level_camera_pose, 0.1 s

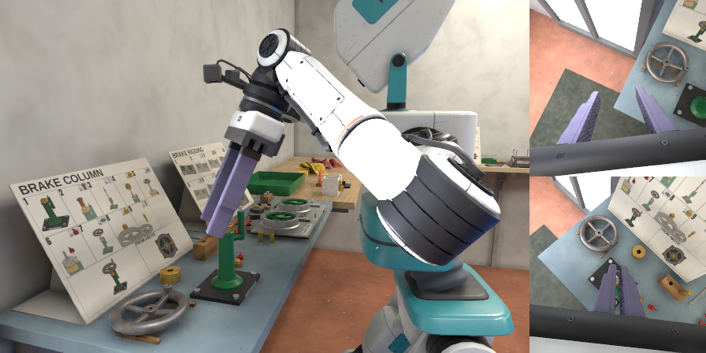R -91 139 779, -46 87 -16, -33 0 94, 7. L -77 159 518, -41 91 -11, -28 0 96, 60. Camera 1219, 0 18 98, 100 1 0
R477535445454587484467500594007 L481540379459591489472500596060

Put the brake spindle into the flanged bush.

R477543445455588484467500594000
